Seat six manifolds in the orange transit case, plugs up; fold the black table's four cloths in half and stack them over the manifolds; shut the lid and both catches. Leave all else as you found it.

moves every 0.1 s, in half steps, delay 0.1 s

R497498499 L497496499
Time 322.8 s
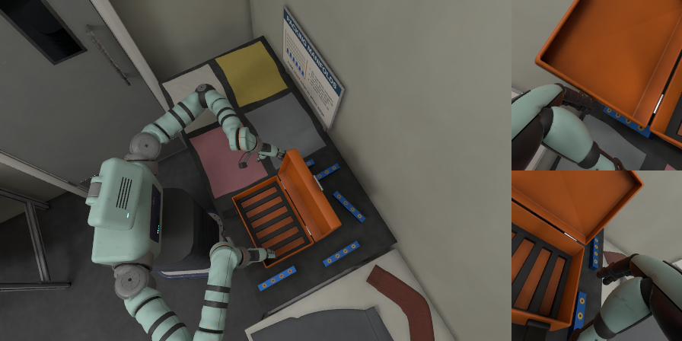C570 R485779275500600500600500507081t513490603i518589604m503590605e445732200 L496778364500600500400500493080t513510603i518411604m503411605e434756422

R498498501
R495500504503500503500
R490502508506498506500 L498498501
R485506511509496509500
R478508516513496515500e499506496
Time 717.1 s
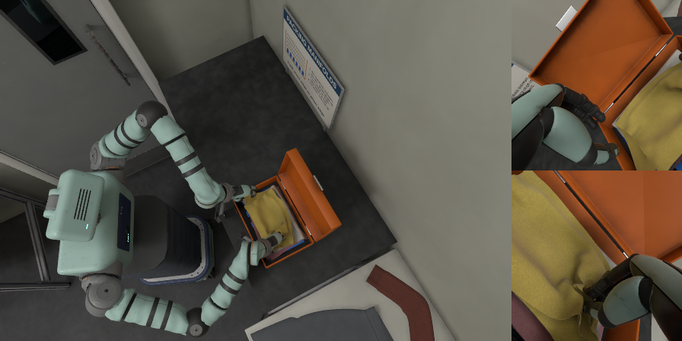C570 R499809291502600501587498549000t513535602i517546605m503545604e433778221 L474773325506600503408507461029t512481604i518440605m503439605e409698369

L503512503t500501500
L506524504498502501500
L508536506499504503500i500499500m500499500
L509542508499504504500
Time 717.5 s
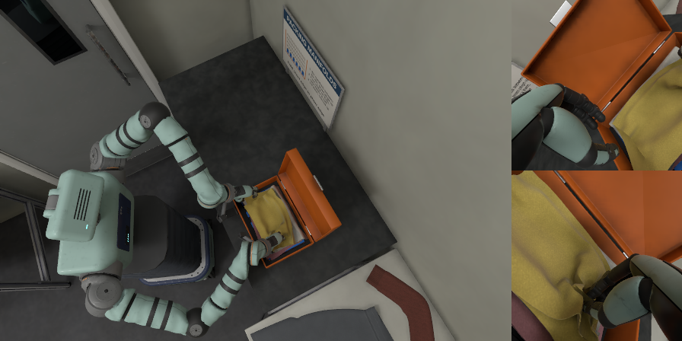C570 R499809291502600501587498549000t513535602i517546605m503545604e433778221 L475778326505600502408506462030t512482604i518440605m503439605e410700370

L509544509497502503500t500501500
L511544509497502503500
L511542509499504503500i500499500
L511542509499504503500
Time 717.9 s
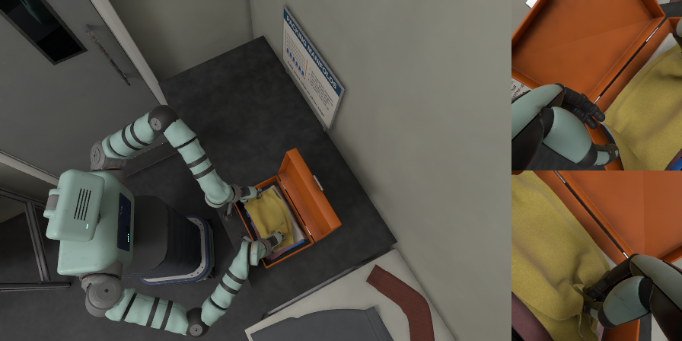C570 R499809291502600501587498549000t513535602i517546605m503545604e433778221 L478788327502600501407502464031t512483604i518439605m503438605e415707370

L511544509497502503500t500501500m500499500
L511544507497502503500
L511542507499504503500
L509540508499502503500
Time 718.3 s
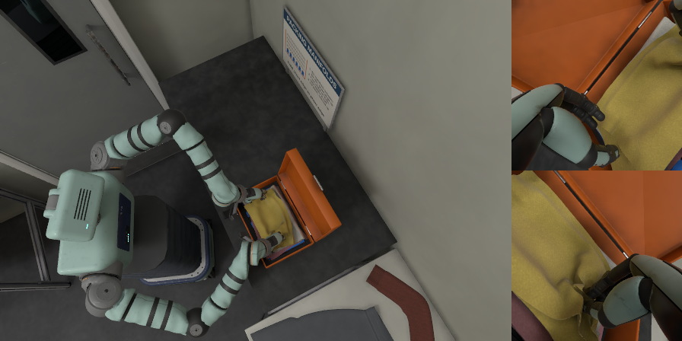C570 R499809291502600501587498549000t513535602i517546605m503545604e433778221 L481799329499600500406499466033t512483604i518438605m503438605e419714371

L506534506499502503500
L503526503
L501520502
L499516503
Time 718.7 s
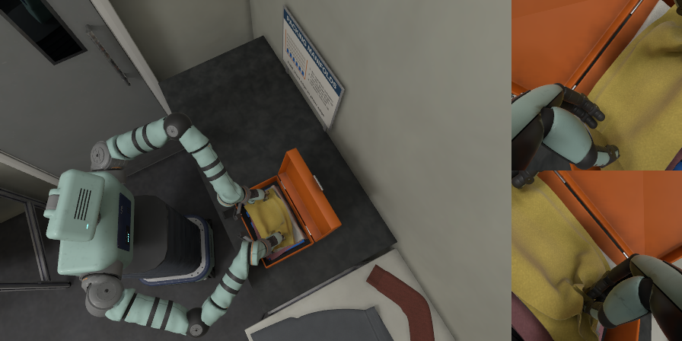C570 R499809291502600501587498549000t513535602i517546605m503545604e433778221 L483806330498600499406498467033t512483604i518438605m503437605e421720371

L499514503
L499514503
L499516503
L500514500
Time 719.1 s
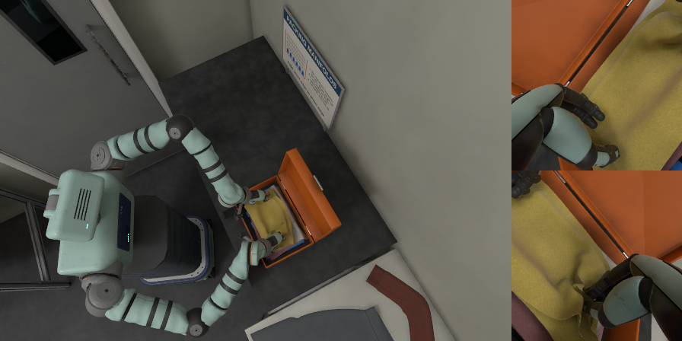C570 R499809291502600501587498549000t513535602i517546605m503545604e433778221 L483810330498600499406498467033t512483604i518438605m503437605e422722371

L500512500
L499510503
L496506501
hold
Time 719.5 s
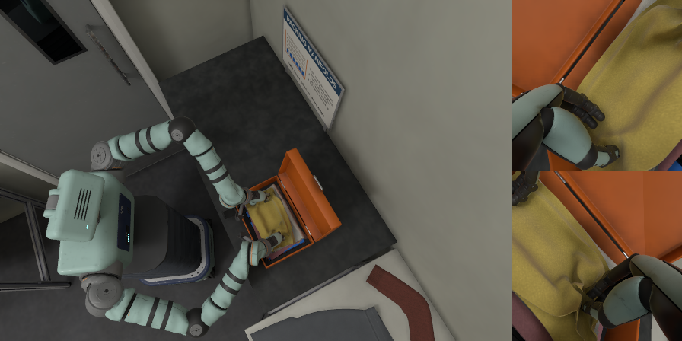C570 R499809291502600501587498549000t513535602i517546605m503545604e433778221 L483813330498600499406498467033t512483604i518438605m503438605e423725370

hold
Lt501501501
Li499499500
hold
L499500503497500505500m501500500
L499502503496500508500t500499500i500502500m500502500
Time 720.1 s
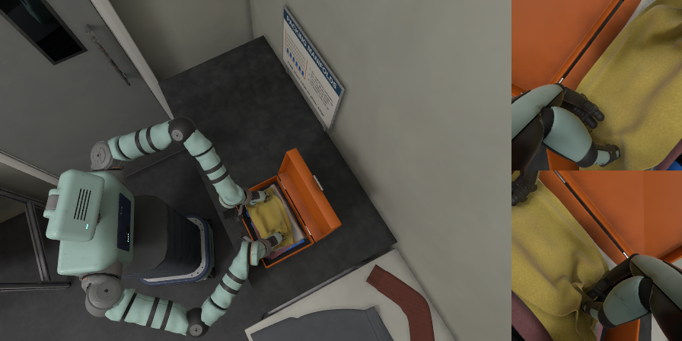C570 R499809291502600501587498549000t513535602i517546605m503545604e433778221 L483813330497600499406497467033t513483605i517437605m503438605e423725370

Lt500494499i500503500
Lt501487497i500507499m500504499
L496502501500500500500t502478494i500513497m500507498
L496502501499500498500t503473490i500518494m500509497
